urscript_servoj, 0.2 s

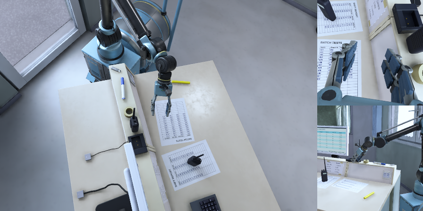R joints -71 4 113 -29 60 48, 579 597 946, 55 33 -77, 51 -86 -1, 62. Camera 1008 709 1983, -40 -12 -91, -53 84 12
servoj([-1.2342, 0.0748, 1.9711, -0.5070, 1.0488, 0.8440])
rq_move(122)

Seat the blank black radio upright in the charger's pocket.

servoj([-1.1600, -0.0297, 1.9375, -0.4338, 0.9775, 0.6845])
